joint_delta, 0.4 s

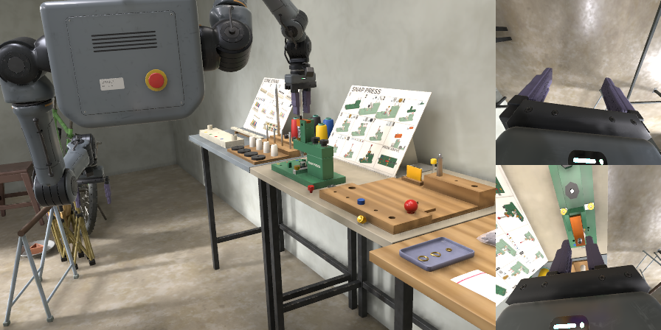R joints 145 9 132 118 23 29 133, 347 -518 1029, 0 0 -100, -24 97 0, 29. L joints 7 0 -4 95 3 -101 2, 469 221 760, 0 0 -100, 0 100 0, 94. Torso joints 418. Base. Camera -1126 -71 1268, 95 -16 -26, -19 -98 -7

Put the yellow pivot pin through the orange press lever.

R526587399467519512473506 B500500500
